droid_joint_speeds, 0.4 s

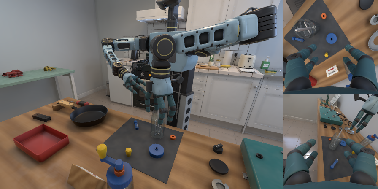R joints 90 39 -115 115 -9 16 151, 368 84 177, -8 93 -36, 93 20 31, 73, tips 19 -45 131, 19 45 131, -19 45 131, -19 -45 131. L joints 118 59 -124 100 -78 78 110, 481 309 177, -1 0 -100, 27 96 0, 69, tips 19 43 131, 19 -43 131, -19 -43 131, -19 42 131. Torso joints 769. Base. Camera 787 578 410, -60 -71 -37, -76 65 1

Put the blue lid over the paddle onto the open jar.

[-0.27, 0.00, 0.15, -0.04, 0.05, -0.07, -0.10, 0.34, 0.000, 0.000, 0.000, 0.000, 0.000, 0.000, 0.000, 0.000, 0.000, 0.000, 0.000, 0.000, -0.58, -0.11, 0.01, -0.17, -0.26, -0.47, 0.20, 0.37, 0.000, 0.000, 0.000, 0.000, 0.000, 0.000, 0.000, 0.000, 0.000, 0.000, 0.000, 0.000, 0.001, 0.000, 0.000, 0.000]
